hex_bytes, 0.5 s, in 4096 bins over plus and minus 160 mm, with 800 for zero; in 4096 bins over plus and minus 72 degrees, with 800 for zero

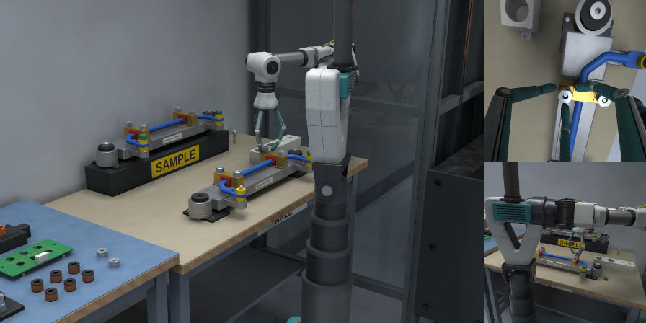R 82 712 2270, 0 100 0, 52 0 -85, 37, tips 0 -25 200, 22 13 200, -22 12 199. Base. Camera 1648, 0 32 95, 100 0 0

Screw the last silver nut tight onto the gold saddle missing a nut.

8008007FD7FA7F815FC95800800800800800800800800800800800800
